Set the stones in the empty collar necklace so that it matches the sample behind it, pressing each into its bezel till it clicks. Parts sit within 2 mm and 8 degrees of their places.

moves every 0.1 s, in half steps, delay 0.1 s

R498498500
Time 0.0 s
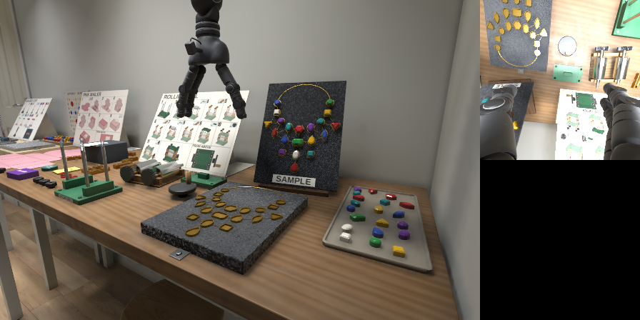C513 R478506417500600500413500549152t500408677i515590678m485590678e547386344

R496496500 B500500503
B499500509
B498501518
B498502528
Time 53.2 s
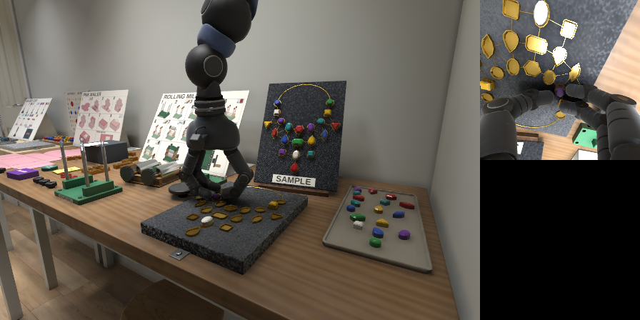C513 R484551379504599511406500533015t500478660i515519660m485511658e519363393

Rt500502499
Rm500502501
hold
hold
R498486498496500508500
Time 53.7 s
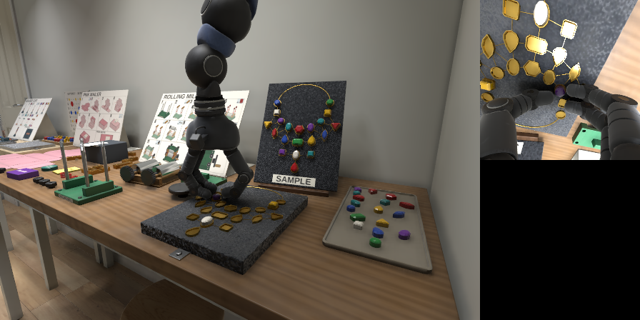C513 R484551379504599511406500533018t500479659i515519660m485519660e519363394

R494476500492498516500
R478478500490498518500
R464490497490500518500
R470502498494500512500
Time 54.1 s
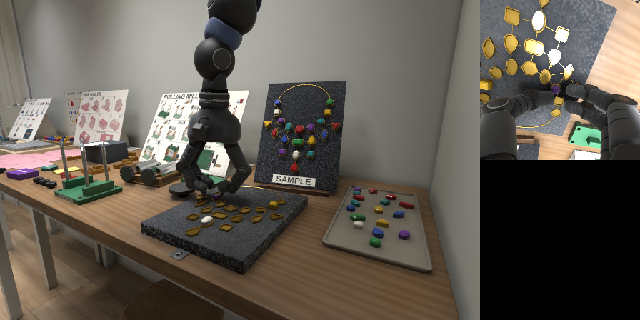C513 R481547379494600505406492532018t500479659i515519660m485519660e519358393

R488508500
R498514500
R498516498
R498516500
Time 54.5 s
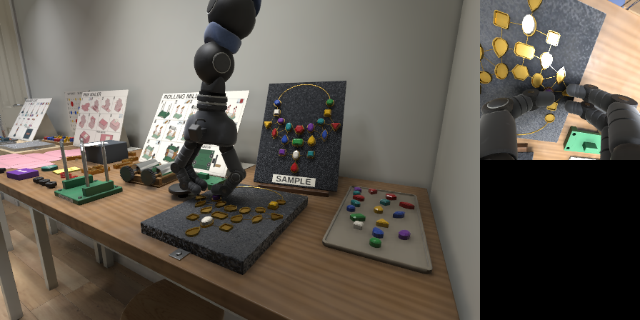C513 R479549379491599503406490532016t500481656i515519660m485519660e519359393

R498514500
Rt500497505
R496512502t500496506
Rt500495507
Rt500494508
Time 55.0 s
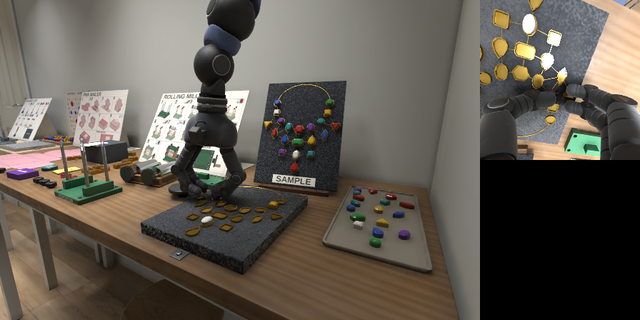C513 R479550378491600503406491532015t500482654i515519660m485519660e519360393

R494510502500500502500t500493509
R494498502498500494500t500492509
R498486500496500488500t500497506i500498500m500498500
R518484496496492488500t500499501i500498499m500498499
R542484489498484492500t500505496i500495498m500495498
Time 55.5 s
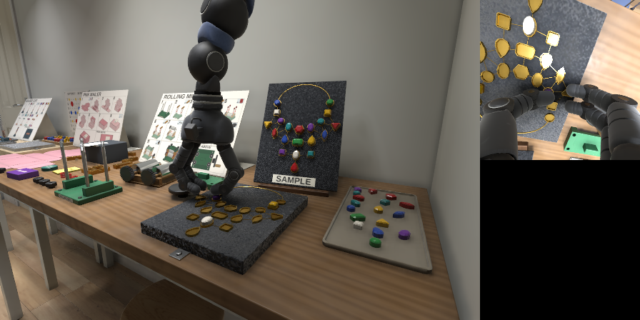C513 R478548379496600501406496532018t500478661i515519660m485519660e519359393

R572488481500474496500t500503498i500499500m500499500
R596492477500468498500t500502499
R610496478500464500500e502482492
R616496480500460500500
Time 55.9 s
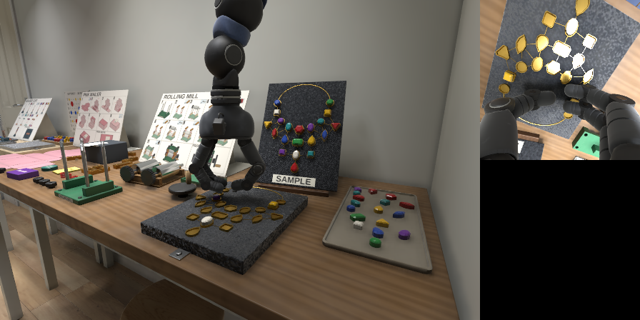C513 R493546376500600500401500516013t500482658i515517660m485516660e518354393

R618498484500460500500
R620496488500460500500
R620496494500460500500
R618496500502460500500
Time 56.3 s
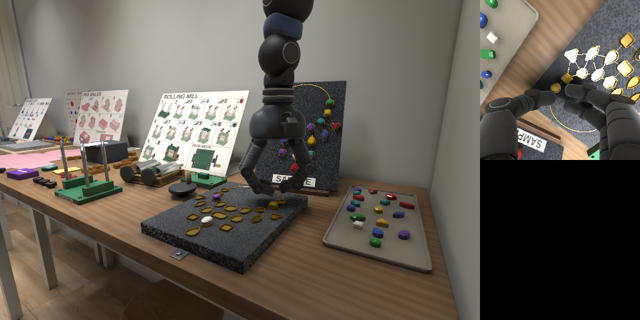C513 R518546373500600500401500486013t500482658i515517660m485517660e518352392

R618498506502460498500
R616498514500460498500
R614498524500460498500
R614496534500460498500
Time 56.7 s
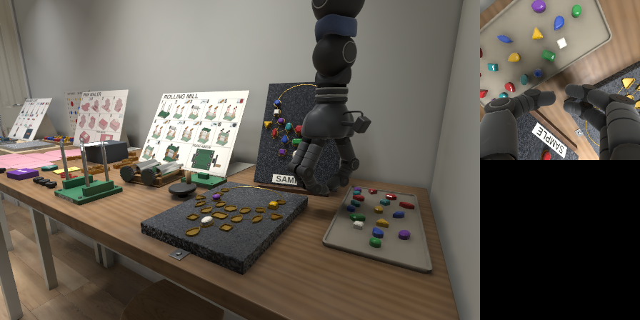C513 R543546375500600500409499458013t500482658i515517660m485517660e518354393

R605496546502460500500
R601496557502460500500
R583500561500466498500
R565502559500472498500
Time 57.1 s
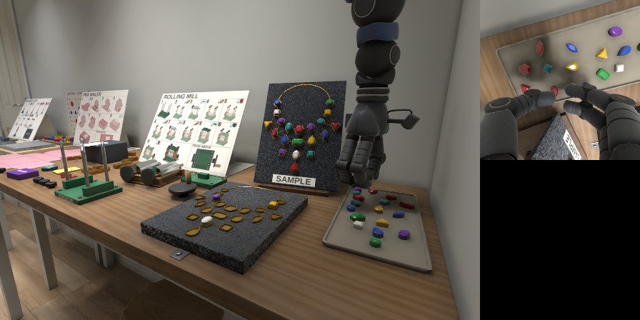C513 R567546384499600500426499433013t500482658i515517660m485517660e519360394

R543506549502478498500
R526510534502484498500
R512508520502490498500
R504504510
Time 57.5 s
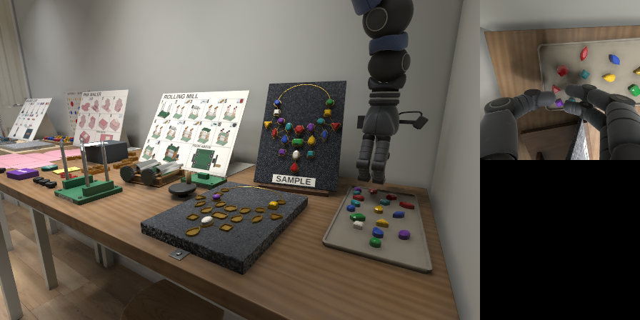C513 R578548395499600500439499421013t500482658i515517660m485517660e519365394

hold
R500498500500500498500
hold
hold
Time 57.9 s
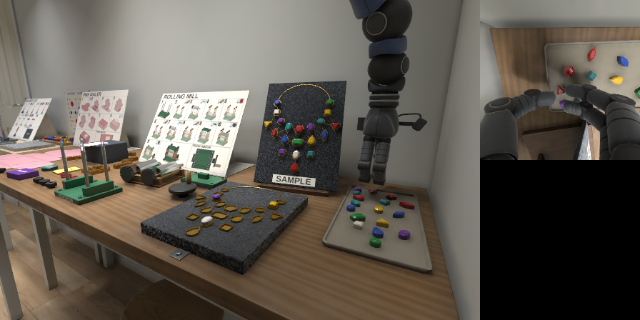C513 R578549397500600500440500420013t500482658i515517660m485517660e519367394

hold
R498504500
R498512500
R498520500
R500520500
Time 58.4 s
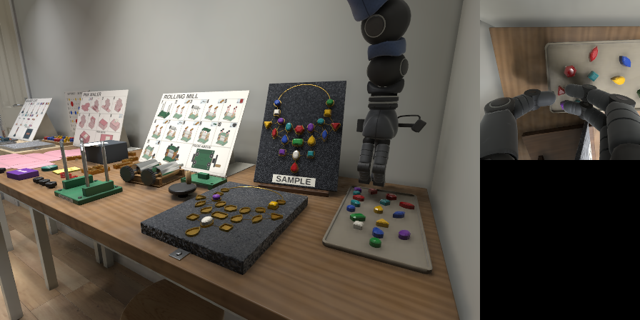C513 R578551397500600500440500420013t500482658i515517660m485517660e519368394

R500516500
R498512500
R496508498
R498504498
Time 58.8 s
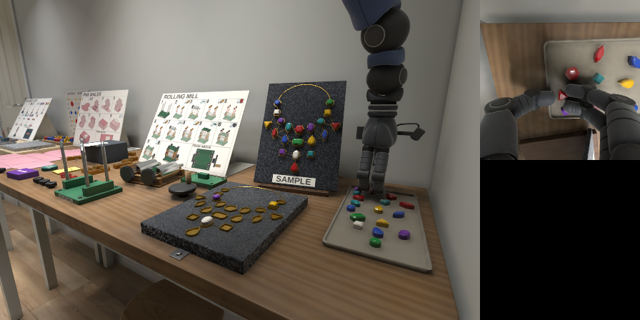C513 R579555397500600500440500420013t500482658i515517660m485517660e519372394

hold
hold
Rt500503501i500496500m500496500
Rt500504501i500495500m500495500
Ri500495500m500495500
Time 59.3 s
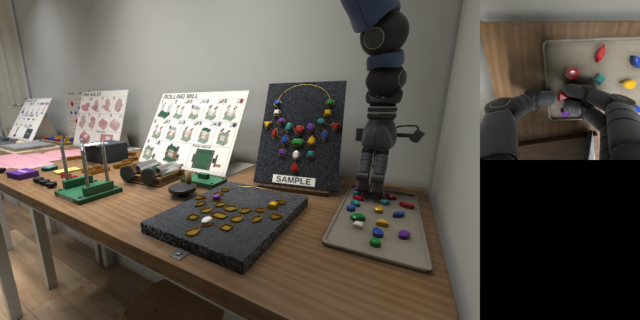C513 R579556397500600500440500420012t500483658i515517660m485516660e519373393

Rt500503501i500495500m500495500
Rt500503500i500495500m500495500
Rt500503500i500495500m500495500
Rt500504500
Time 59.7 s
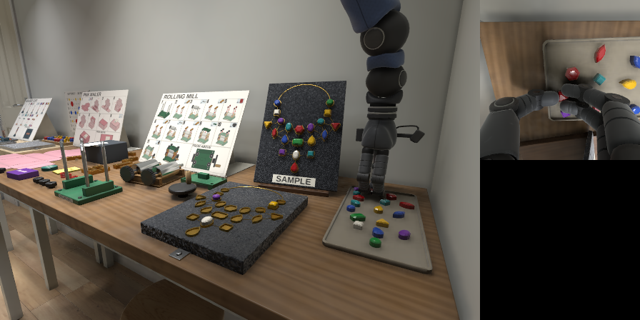C513 R579556397500600500440500420002t500487658i515511660m485511660e519373393

Rt500500499i500499499m500499499
Rt500502498i500497498m500498498
Rt500505496i500495496m500495496
Rm500495497
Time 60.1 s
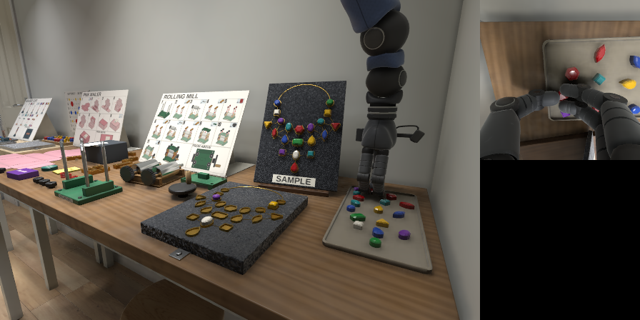C513 R579556397500600500440500420000t500488658i515509660m485509660e519373393

Rt500506497i500495497
hold
R498496500
hold
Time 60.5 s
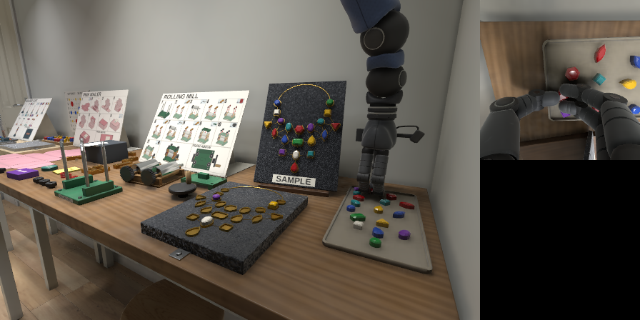C513 R579556397500600500440500420000t500488658i515509660m485509660e519373393

hold
hold
R498486500
R496474496
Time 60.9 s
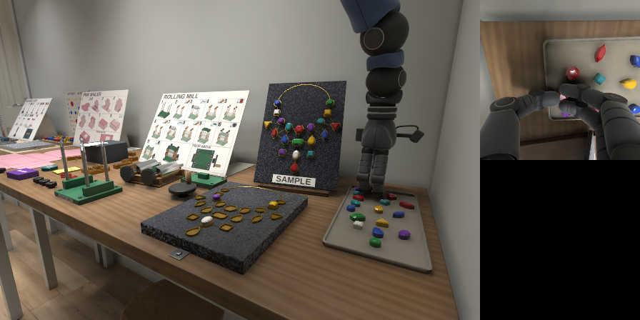C513 R579556397500600500440500420000t500488658i515509660m485509660e519373393

R486466480
R471466460
R455466439
R437470423
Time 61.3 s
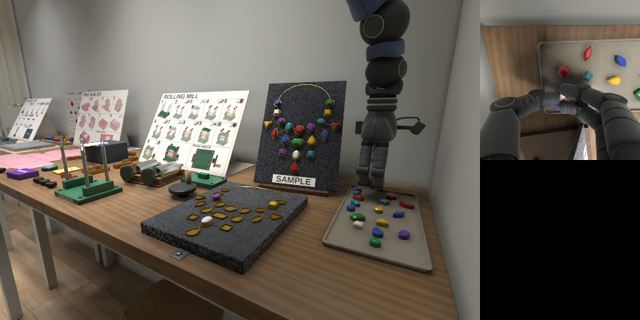C513 R576550393500600500440500420000t500488658i515509660m485509660e519366394

R423480417500486502500
R415492419500470502500
R409498425500450502500e502498496
R405498431498436502500
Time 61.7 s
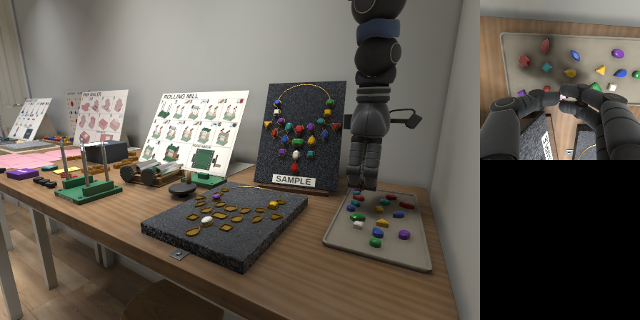C513 R561546377500600501449501414000t500488658i515509660m485509660e518359395

R395500438498426502500
R393498444500422500500
R387498452500420500500
R389498462500420502500
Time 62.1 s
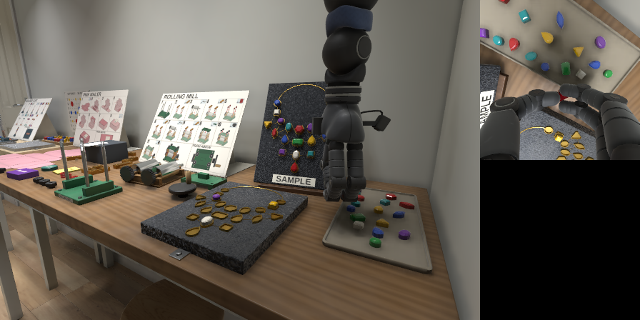C513 R539546363500600500499500400000t500488658i515509660m485509660e518357395

R396498472498420502500
R412498479498420500500
R434498485500420502500
R454500491500422502500
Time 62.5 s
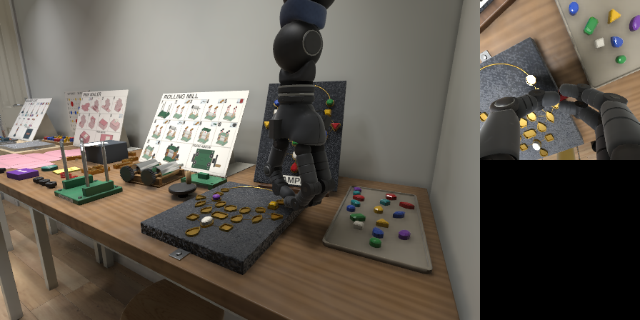C513 R520546357501600500549500413000t500488658i515509660m485509660e517357396

R472498496500420502500
R486498498500422502500
R494500498500430502500
R496502498500440500500
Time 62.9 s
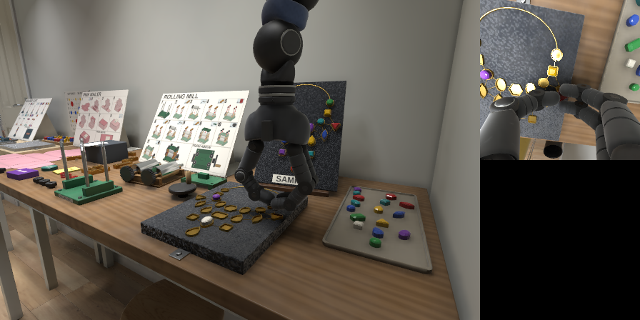C513 R512546356500600500592500461000t500488658i515509660m485509660e517358396

R498500498500454500500
R498500498500470500500
R498500500500484500500
R498498500500492500500
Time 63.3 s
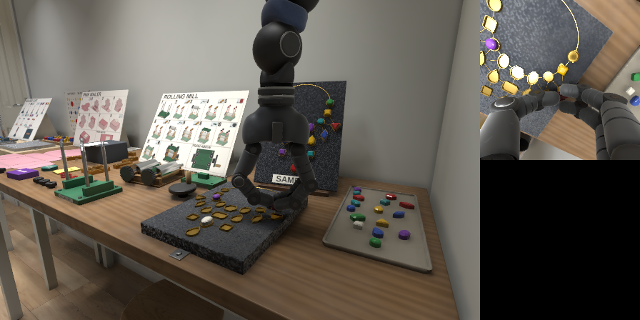C513 R511547356500600500600500495000t500488658i515509660m485509660e517359396

R500496498500496500500
R500498498
hold
hold
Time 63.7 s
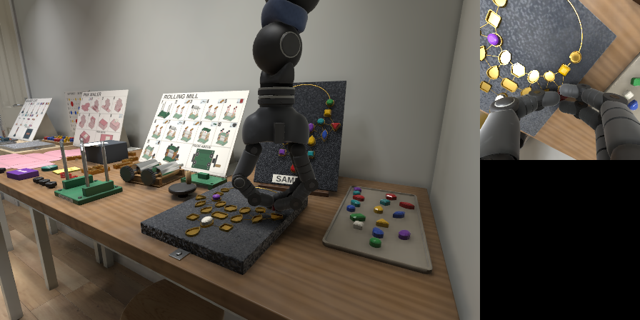C513 R511547356500600500600500499000t500488658i515509660m485509660e517359396

hold
R500502500
R502508500
R500512500
R500510498500498498500
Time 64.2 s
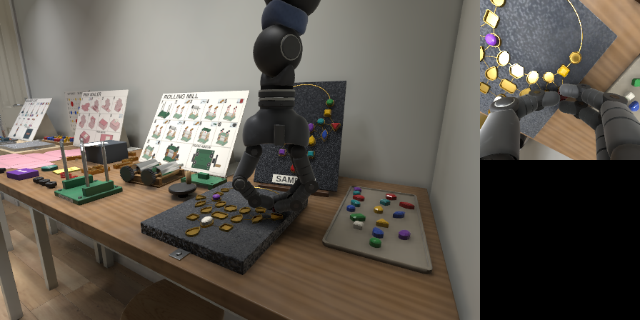C513 R512548356500600500600500499000t500488658i515509660m485509660e517360396

R500508498
R500506498
R498504498t500503498i500498498m500498498
Rt500497499i500504499m500504499
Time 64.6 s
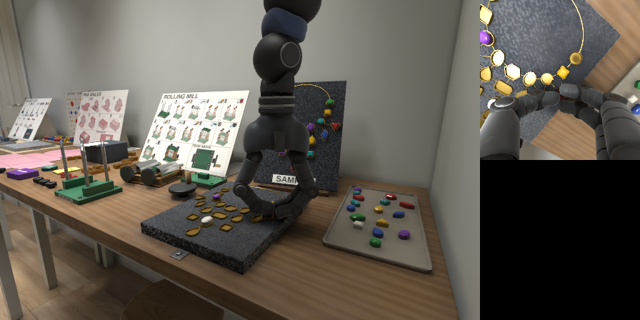C513 R512550356500600500600500500000t500488658i515509660m485509660e517362396

Rt500494500i500508500m500508500
Rt500493501i500508501m500508501
Ri500506501m500506501
hold
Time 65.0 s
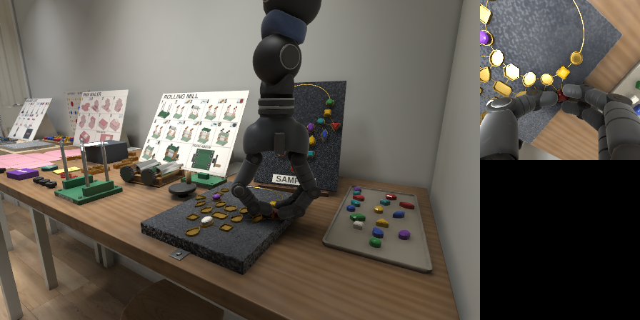C513 R512551356500600500600500500009t500484658i515515660m485515660e517363396

Ri500501500m500501500
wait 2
R500484498500500494500
R506472498500500488500
R520476498500500486500
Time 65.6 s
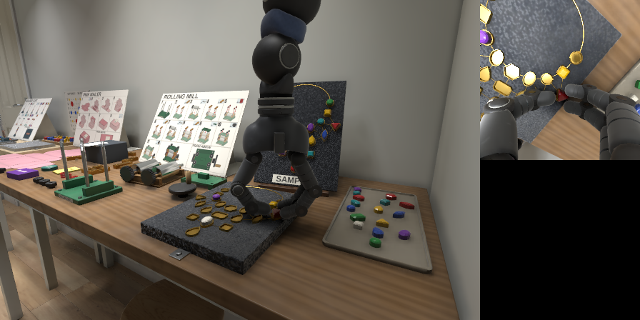C513 R512551356501600500600499500014t500481659i515517660m485517660e517362396

R534490498500500488500
R526502498500500492500
R510510498
R500514498
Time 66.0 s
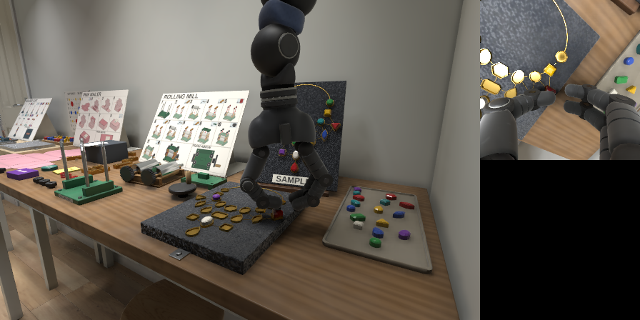C513 R517548356510600500600490500014t500481659i515517660m485517660e517360397

R500516500
R500516500
R502516500t500497505
Rt500496506
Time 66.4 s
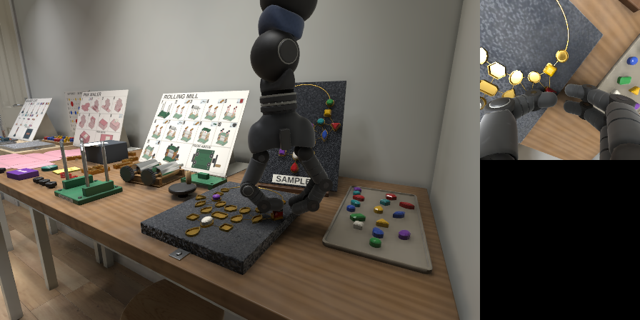C513 R517549355510600500600490500010t500485654i515517660m485517660e517361396

Rt500495508
Rt500494509
Rt500493509
R504510502t500492510
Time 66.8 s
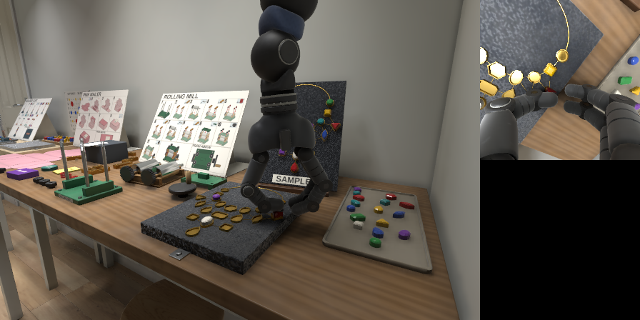C513 R517550355510600500600490500010t500485654i515517660m485517660e517362396

R504498502500500504500t500491510
R502486502500500510500t500490511
R490484500500500512500
R476486498500500512500
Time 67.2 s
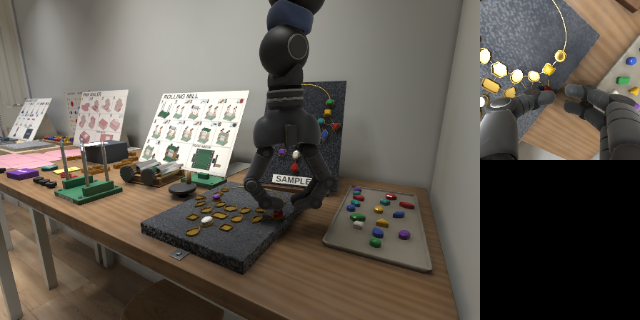C513 R518547356505600500600495500016t500479662i515517660m485517660e517360397

R470492496t500499499
R472494496t500504496
R482498498t500505494
Rt500505495
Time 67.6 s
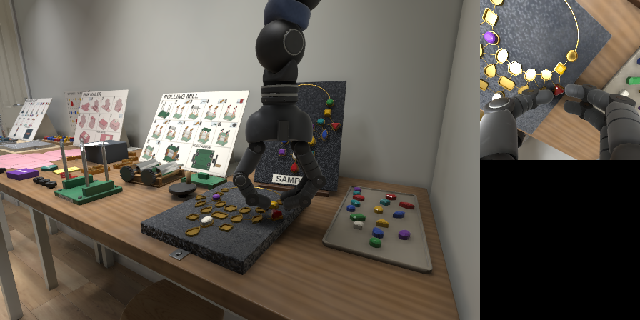C513 R512546355500600500600500500017t500478663i515517660m485517660e517358397

hold
R498498498
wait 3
R518500500500500490500
R536504501500500480500
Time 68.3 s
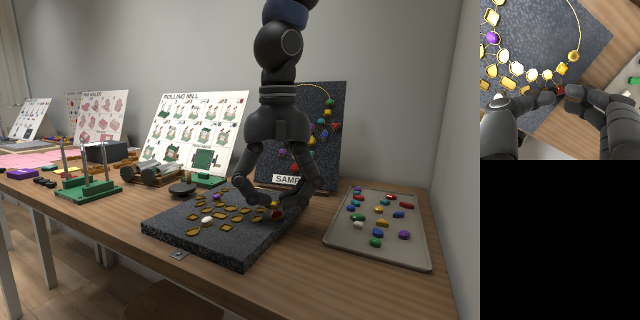C513 R512546355500600500600500500013t500482659i515517660m485517660e517358397

R526508498500500484500
R508512498
R500514498
R500514500
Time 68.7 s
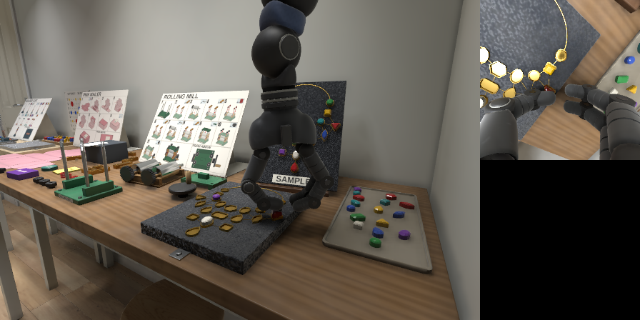C513 R517548355510600500600490500013t500482659i515517660m485517660e517360397

R500514500
R500514500t500497503
Rt500496505
Rt500495506
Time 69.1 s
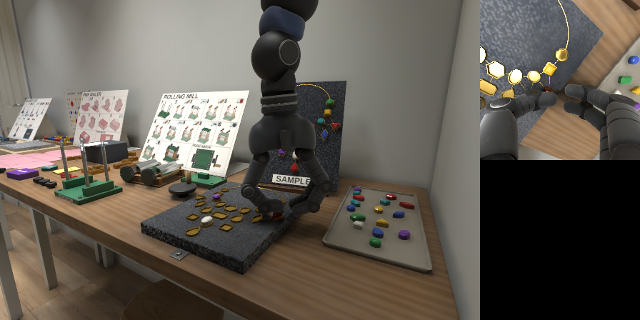C513 R517550355509600500600491500010t500485654i515517660m485517660e517362396

Rt500495507
Rt500494508
Rt500493508
Rt500493508
R500510500t500492508
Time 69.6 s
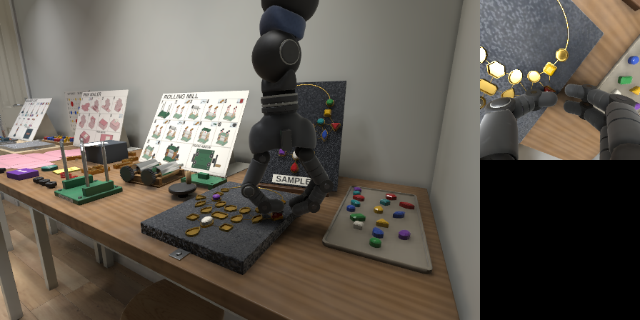C513 R517550355509600500600491500011t500484656i515517660m485517660e517362396

R502498500502500506500t500491509
R504486502502502514500t500488509i500502500m500502500
R518484506500502512500t500488507e502486494
R538484513500504508500i500502500
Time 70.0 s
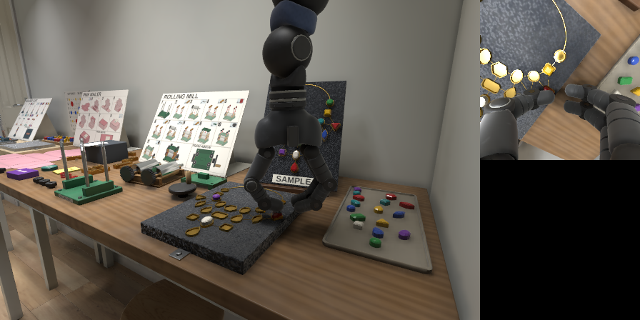C513 R518548356503600500600497499019t500477663i515518660m485518660e517360397

R560488523500508504500t500497500
R578492527500510502500t500505495
R589496535500510500500t500507494
R593498537500512500500
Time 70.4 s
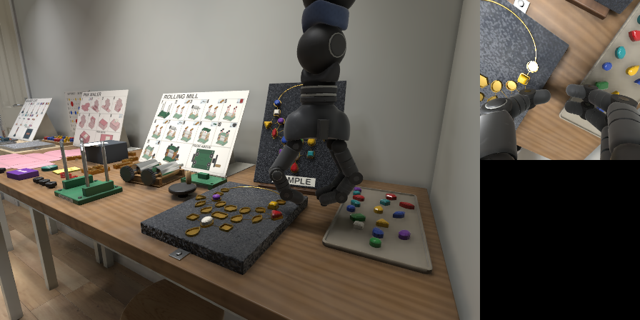C513 R532546361500600500600500493023t500474662i515519660m485519660e517357396

R587500535500512500500
R574504529502508498500
R552508519502506498500
R536510513500504498500
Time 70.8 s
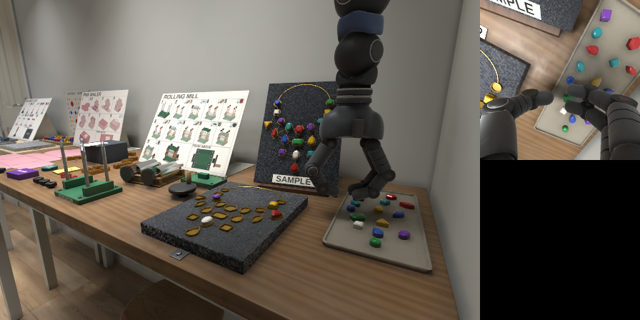C513 R550548369499600500599501486019t500478659i515519660m485519660e517359396

R520506506500502498500t500501500
R510502502
R504500500
hold
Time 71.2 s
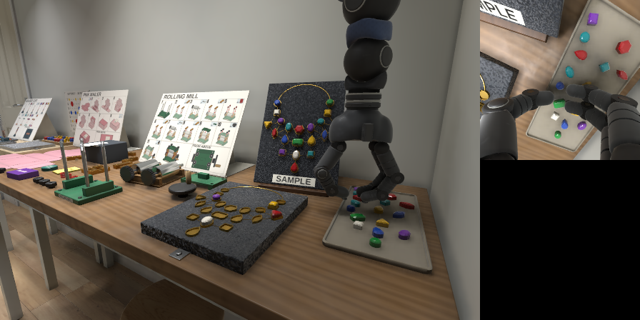C513 R554549370500600500599500485018t500479659i515519660m485519660e518361395

hold
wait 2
R498504500
R498512500
R498520500500502500500
